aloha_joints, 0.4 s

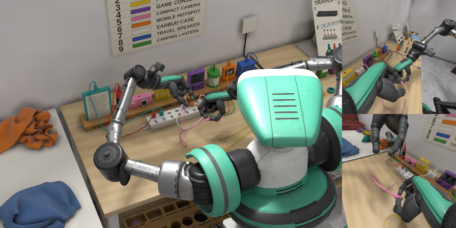R joints 126 46 -124 116 102 -26 41, 464 -11 115, -27 39 -88, 86 51 -4, 1, tips 18 35 106, 20 58 108, 7 45 63, -10 43 56, -22 42 51. L joints 85 47 -62 90 128 -76 1, 474 69 234, -60 -42 -68, -57 82 0, 11, tips 15 -28 125, 15 -65 125, 6 -43 74, -10 -40 66, -21 -39 60. Torso joints 200. Base. Camera -657 651 1324, 67 -31 -67, -41 -91 1
[1.480, 0.822, -1.084, 1.570, 2.240, -1.323, 0.018, 0.12, 0.015, -0.028, 0.125, 0.015, -0.065, 0.125, 0.006, -0.043, 0.074, -0.010, -0.040, 0.066, -0.021, -0.039, 0.060, 2.201, 0.797, -2.168, 2.022, 1.783, -0.449, 0.712, 0.02, 0.018, 0.035, 0.106, 0.020, 0.058, 0.108, 0.007, 0.045, 0.063, -0.010, 0.043, 0.056, -0.022, 0.042, 0.051, 0.200, 0.000, 0.000, 0.000]

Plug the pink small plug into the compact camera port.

[1.465, 0.815, -1.089, 1.574, 2.229, -1.306, 0.012, 0.12, 0.015, -0.028, 0.125, 0.015, -0.065, 0.125, 0.006, -0.043, 0.074, -0.010, -0.040, 0.066, -0.021, -0.039, 0.060, 2.034, 0.806, -1.999, 1.875, 2.165, -0.620, 0.698, 0.00, 0.019, 0.045, 0.101, 0.020, 0.049, 0.103, 0.007, 0.045, 0.063, -0.010, 0.042, 0.056, -0.022, 0.042, 0.051, 0.200, 0.000, 0.000, 0.000]
